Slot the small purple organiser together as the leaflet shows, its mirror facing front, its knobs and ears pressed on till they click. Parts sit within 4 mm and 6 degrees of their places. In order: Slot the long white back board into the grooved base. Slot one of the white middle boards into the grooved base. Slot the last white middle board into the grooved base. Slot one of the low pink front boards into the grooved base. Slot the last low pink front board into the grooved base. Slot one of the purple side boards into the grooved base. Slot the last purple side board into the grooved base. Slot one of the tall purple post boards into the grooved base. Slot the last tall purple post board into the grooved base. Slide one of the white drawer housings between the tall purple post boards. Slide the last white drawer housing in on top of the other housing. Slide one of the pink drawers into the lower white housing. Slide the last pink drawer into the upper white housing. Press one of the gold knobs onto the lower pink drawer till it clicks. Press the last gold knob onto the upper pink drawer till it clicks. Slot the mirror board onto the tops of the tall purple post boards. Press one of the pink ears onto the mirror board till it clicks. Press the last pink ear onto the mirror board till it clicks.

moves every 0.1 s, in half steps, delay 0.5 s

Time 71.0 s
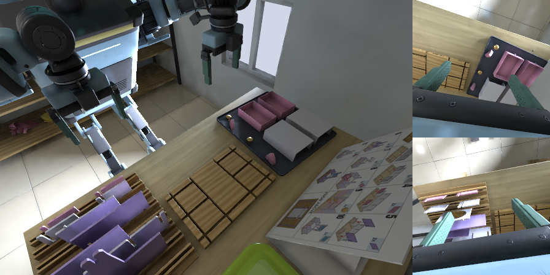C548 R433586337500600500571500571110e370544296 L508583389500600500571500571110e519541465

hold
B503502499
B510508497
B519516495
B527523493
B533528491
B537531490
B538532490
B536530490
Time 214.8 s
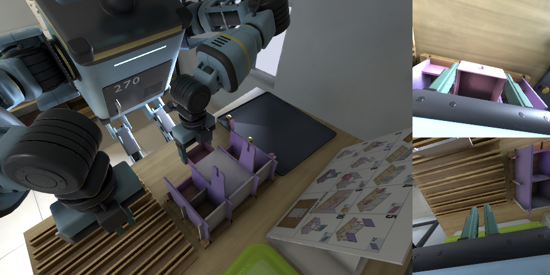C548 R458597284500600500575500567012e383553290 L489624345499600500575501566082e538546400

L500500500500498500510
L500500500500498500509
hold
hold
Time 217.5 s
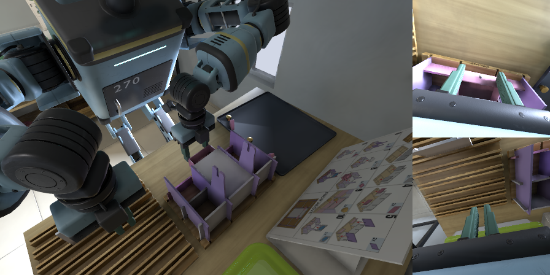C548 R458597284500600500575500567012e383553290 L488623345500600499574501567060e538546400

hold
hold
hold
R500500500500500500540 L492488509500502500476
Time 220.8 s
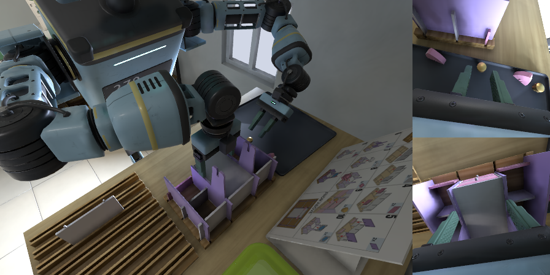C548 R502612328500600500575500566091e430556302 L537632374444571457440501580036e562568470

hold
L502500499500500500464
hold
L500500500
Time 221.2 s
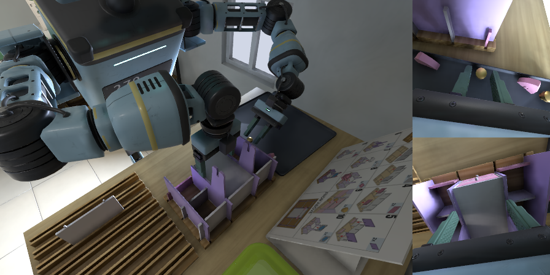C548 R502612328500600500575500567091e430557302 L532639371443571458441500580036e562570466

hold
hold
hold
R500510500 L500476500
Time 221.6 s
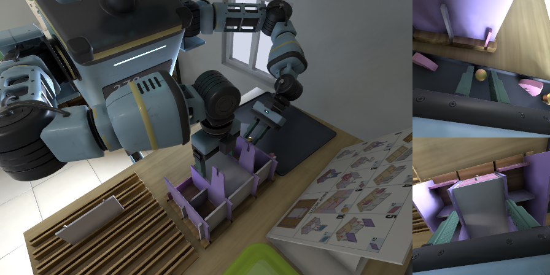C548 R502612328500600500575500567091e430556302 L532639371443571458441501580020e562570466

R500518500 L498450501
R500518500 L489438506504506495500e500464507
R501512502 L477444515509514488500e501458494
R500512500 L457470526514524479500e502458486
R500516500 L443500534517532469500
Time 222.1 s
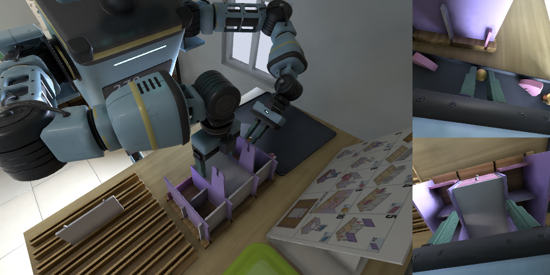C548 R502613328500600500575500567091e430557302 L532637371443571458440500580020e562570467

L436512538518536464500
L438512537517538462500
L439512532514540462500
L444512525511538462500e490452417
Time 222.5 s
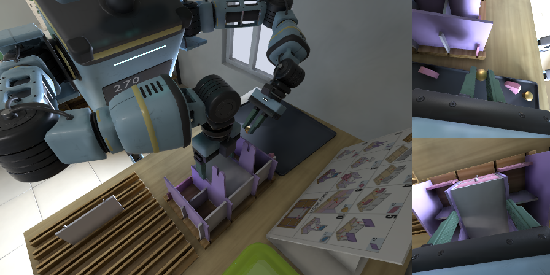C548 R502615328500600499575501567091e431558302 L526626374446578467449501586020e562562466

L447512516508538458500e484450404
L451510505506538458500e475456391
L455510494501540459500e466464385
L461508482498540458500e452464381
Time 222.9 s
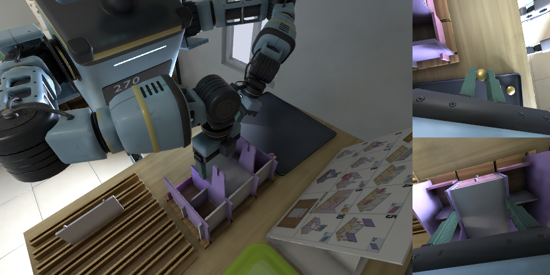C548 R502615328500600499575501567091e431558302 L513629382464593490475501597020e562554455

L465508471494540459500e439470380
L468506461491538459500
L473504448488538461500
L477506440487538463500
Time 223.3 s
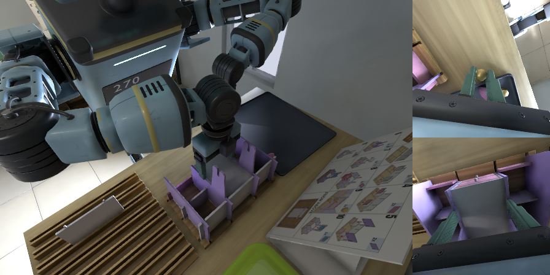C548 R502615328500600499575501567091e431558302 L502631384493600500504500600020e557545433

L481506429484538462500
L483504422481538465500
L484502417477538467500e422494441
L486502415476538468500
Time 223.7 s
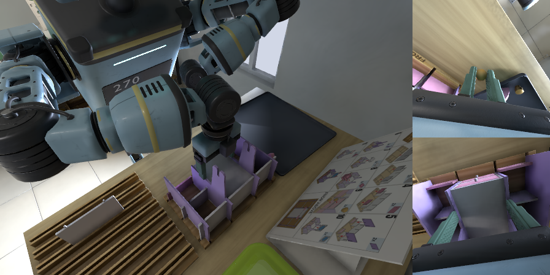C548 R502615328500600499575501567091e431558302 L495632376523597492533500594020e543539408

L486502423477534473500
L487504437480528480500e471520475
L492514460486518488500e495542484
L498524481492508493500e500542487
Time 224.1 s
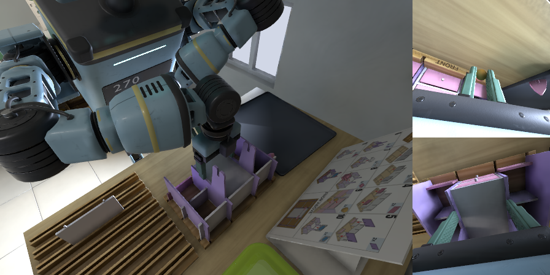C548 R502615329500600499575501567091e431558302 L491633360542585469558500581020e526538392

L501520492e502524493
Le498508497
hold
hold
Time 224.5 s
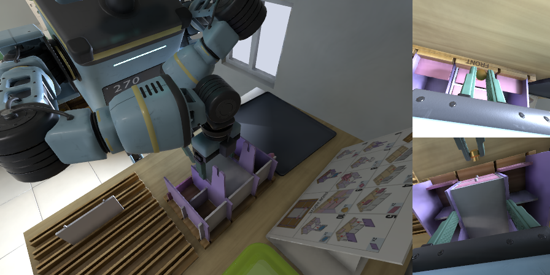C548 R502615328500600499575501567091e431558302 L488635347546572449574500567020e518543386

hold
hold
hold
L502502499
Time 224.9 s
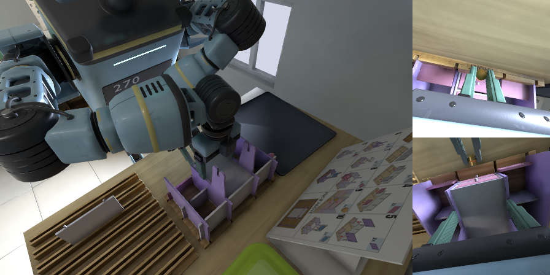C548 R502615328500600499575501567091e431558302 L488637346547571447575500567020e518546385

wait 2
L502500499
hold
L503498498
L505496496
L506492495
L506492495500502500500
L506492495
L508494494
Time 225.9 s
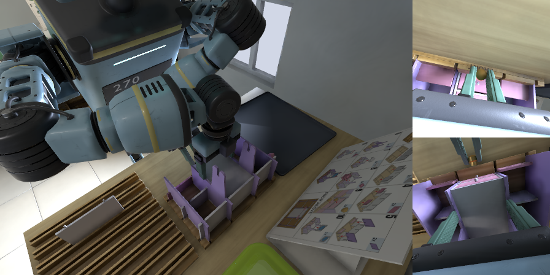C548 R502615328500600499575501567091e431558302 L488637346547571447575500567020e518546385

L508496491
L510498490
L508500491
L508500491
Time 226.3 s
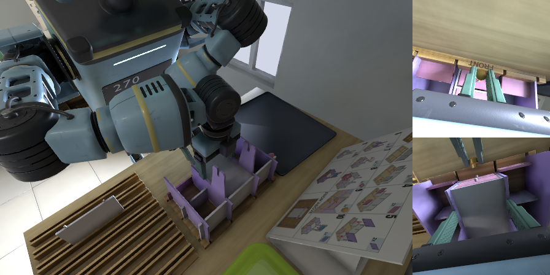C548 R502615328500600499575501567091e431558302 L489635345546571447575500566020e519544386

L510500490
L510500490
L508502491
L508502491
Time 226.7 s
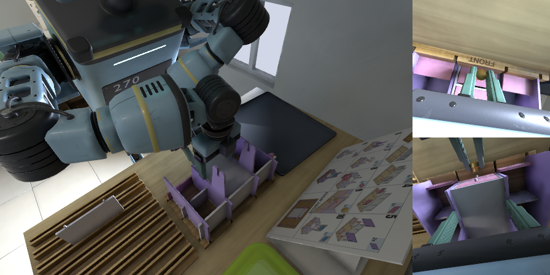C548 R502615328500600499575501567091e431558302 L491635343546571447575500566020e520543387

L508502491
L508500491
L510500490
L509500488
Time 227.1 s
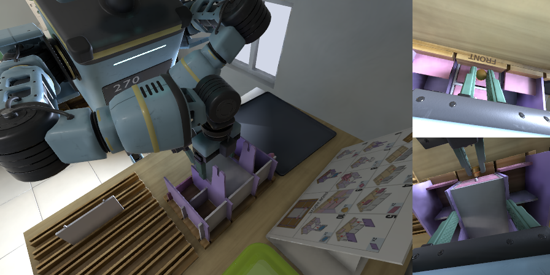C548 R502615328500600499575501567091e431558302 L493635341546571447575500566020e521543387

L512500489
R500516500501500502500 L513500485
L515502483
R502502499500500500500 L502502499500500500500
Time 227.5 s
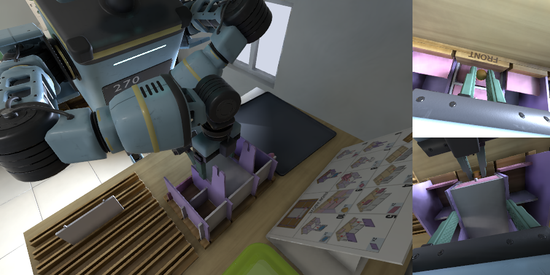C548 R502615328500600499575501567091e431558302 L494635340546571447575500566020e522543388

hold
L502502499
hold
hold
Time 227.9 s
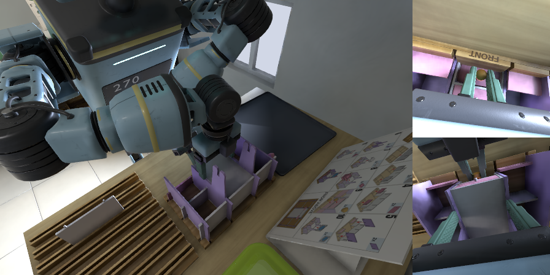C548 R502615328500600499575501566091e431558302 L494635339545572448575500566020e523543388

hold
L497500502499500498509
L492500506
L490500507
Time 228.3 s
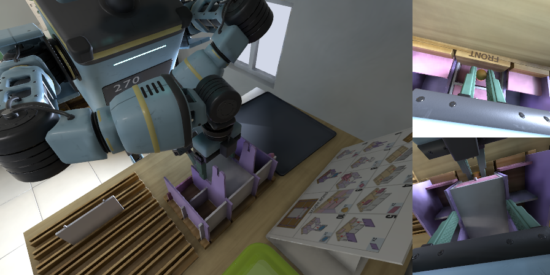C548 R502615328500600499575501566091e431558302 L494635339545572448575500566020e523543388

L495500504500500500509
hold
hold
hold
hold
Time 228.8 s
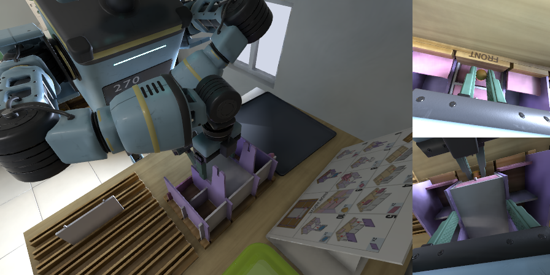C548 R502615328500600499575501566091e431558302 L493635340546571447575500566020e522543388

hold
hold
hold
L498500501
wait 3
L500500500500500500515
hold
hold
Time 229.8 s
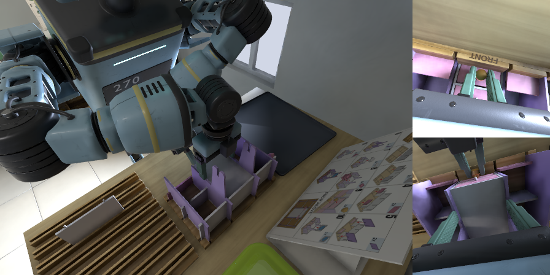C548 R502615328500600499575501566091e431558302 L493635341546571447575500566020e522543387

hold
hold
hold
L491490514
L484480532
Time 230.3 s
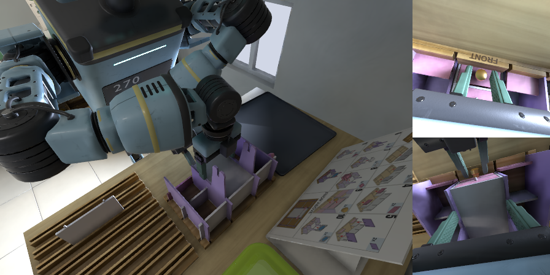C548 R502615328500600499575501566091e431558302 L493635341546571447575500566035e522543387

L504480552
L533486566501500502500
L549490574510504510500
L550494575521506517500
L540498562531508524500e584478594
L527502552539510528500e578492596
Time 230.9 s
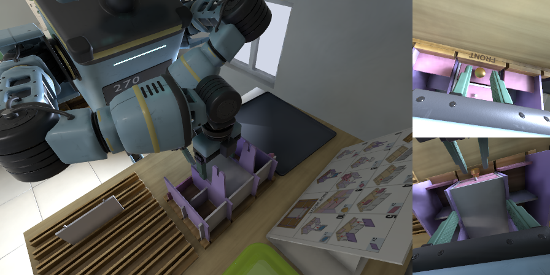C548 R502615328500600499575501566091e431558302 L491632345546571447575500566035e523541389

L521502544540510530500e566504590
L518502544540512530500e552504581
L518500544542512528500e543510570
L517498542542510528500e536524558
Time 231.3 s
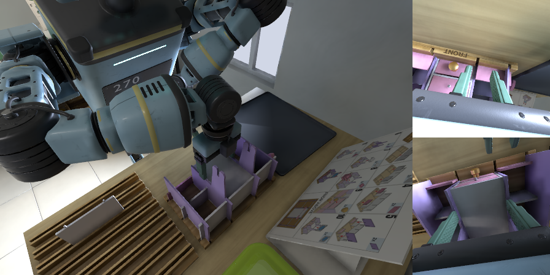C548 R502615328500600499575501566091e431558302 L500630361538580454577500563035e538535405

L518498544543510527500e530526545
L521498547543512527500
L521494547543512527500
L520494545544512524500
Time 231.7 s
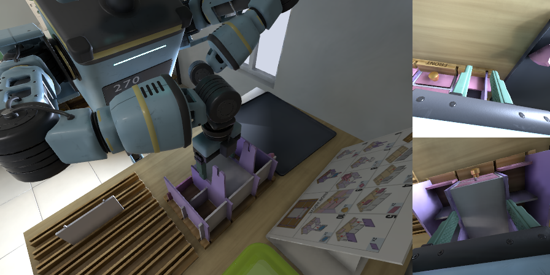C548 R502615328500600499575501566091e431558302 L505630371516596478582500557035e550536423

L520492545545512523500
L521490547545512523500
L522488546544512522500e500518487
L523490543546512520500e497518480
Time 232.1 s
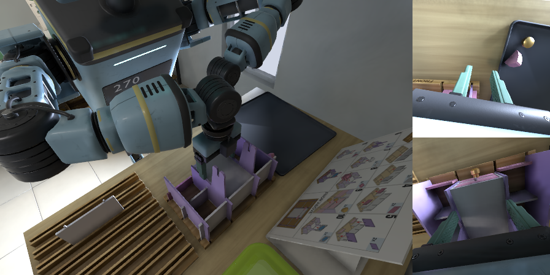C548 R502615328500600499575501566091e431558302 L509629380495600508587500550035e556542431

L519500535539510515500e496524475
L516512531531508511500e496528475
L511526517518504507500
L503538508510502503500
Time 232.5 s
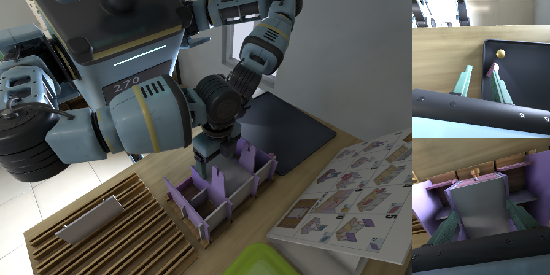C548 R502615328500600499575501566091e431558302 L514627390480589541591501543035e557547430

L501528502
hold
hold
L500500500
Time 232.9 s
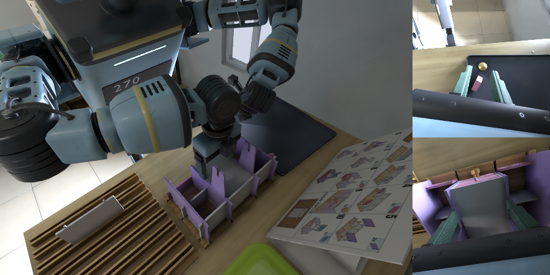C548 R502615328500600499575501566091e431558302 L518628398475573564593500537035e556552426

L500502503
L496512511
L491524522
L489528528e510520520
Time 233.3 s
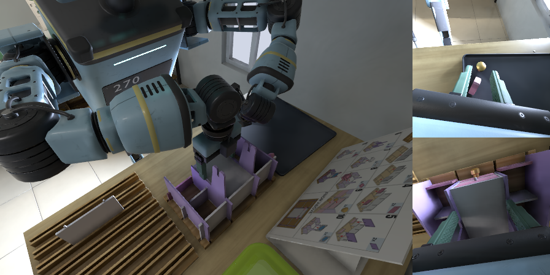C548 R502615328500600499575501566091e431558302 L518633398474571566593500536035e556555424

L491526524e510528520
L495516514e507522512
L499506506e504510509
hold
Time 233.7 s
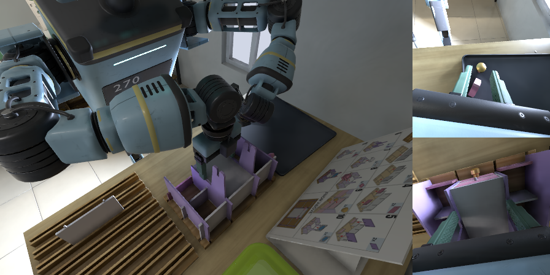C548 R502615328500600499575501566091e431558302 L517635401475571566593500536035e557556425

hold
L499502498500500500465
hold
L500500500
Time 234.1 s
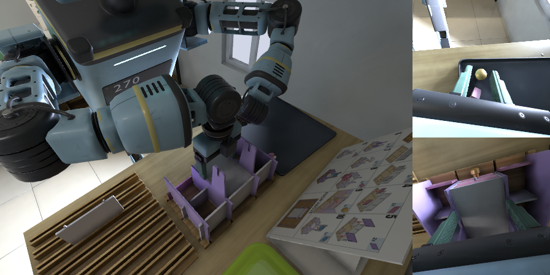C548 R502615328500600499575501566091e431558302 L516639404475571566593500536035e558560428

hold
hold
hold
R500506500 L497480500497500500500
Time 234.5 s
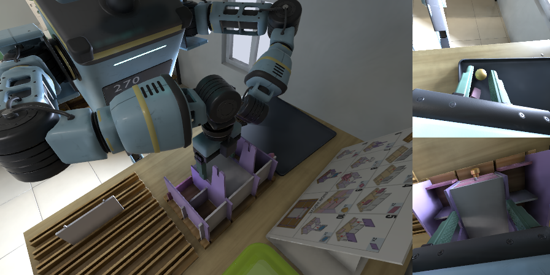C548 R502615328500600499575501566091e431558302 L516639404475571566593500536020e558560428

R500508500 L492462499496500498500
R499512498 L474468492486498495500
R499516498 L452484486478494491500
L431494482467490487500e497472500
L419500479461490482500e493464490
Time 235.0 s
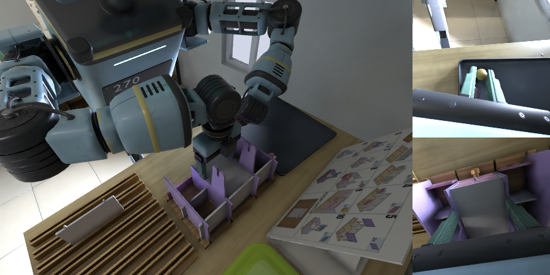C548 R502615328500600499575501566091e431558302 L516639404475571565593500536019e558560429

L419500473458490482500
L423498471458490482500
L431496462457488480500
L439498456457488477500
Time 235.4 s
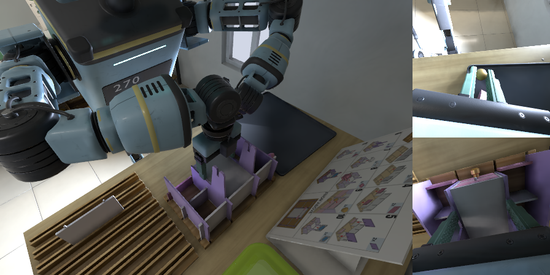C548 R502615328500600499575501566091e431558302 L508633402477580555592500539019e558554430

L450496448457488477500
L461494442457488477500
L476492433459488476500
L487492424459490476500
